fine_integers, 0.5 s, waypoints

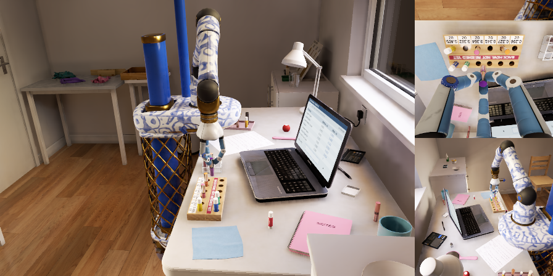R 146 -500 165, -1 0 -100, 50 87 0, 9, tips 0 -14 146, 10 5 146, -12 6 146. Base. Camera 307 -1600 695, -14 92 -37, 99 13 -5
14612,-50013,16491,-8082,-30289,1,927,0,-1354,14558,989,518,14608,-1178,594,14595,0,0,0

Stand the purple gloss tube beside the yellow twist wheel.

11305,-56295,11031,-8102,-30305,138,0,0,-223,13974,-500,-267,13681,416,-197,13614,16,-4,0
